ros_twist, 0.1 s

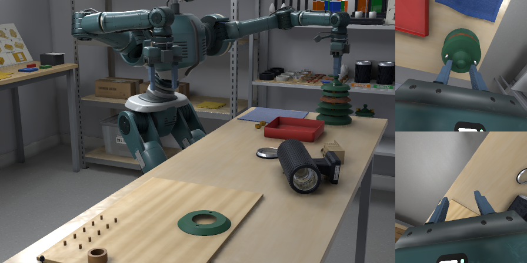R 442 -418 1005, 0 0 -100, 32 95 0, 60. L 530 430 959, 1 -1 -100, -39 92 -1, 42. Base. Camera 1707 -1483 1311, -70 67 -27, 69 72 -1

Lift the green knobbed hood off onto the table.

right_twist: {linear: {x: 0.000, y: 0.000, z: 0.000}, angular: {x: 0.00, y: 0.00, z: 0.00}}
right_gripper: {position: 0.060}
left_twist: {linear: {x: 0.001, y: 0.000, z: -0.053}, angular: {x: 0.00, y: 0.00, z: 0.00}}
left_gripper: {position: 0.042}
cmd_vel: {linear: {x: 0.000, y: 0.000}, angular: {z: 0.00}}
